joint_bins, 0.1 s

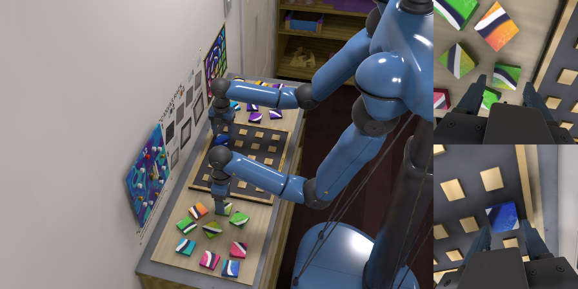R joints -11 29 73 1 -102 -76, 598 -116 58, 0 1 -100, 100 -5 0, 57. L joints 0 11 100 0 -111 2, 496 217 58, 0 0 -100, 4 -100 0, 67. Torso joints 737. Base. Camera 162 1114 1299, 25 -66 -71, -95 -30 -6

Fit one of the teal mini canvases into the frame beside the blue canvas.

137 127 129 128 128 138 175 128 128 128 128 128 128 182 128 128 128 128
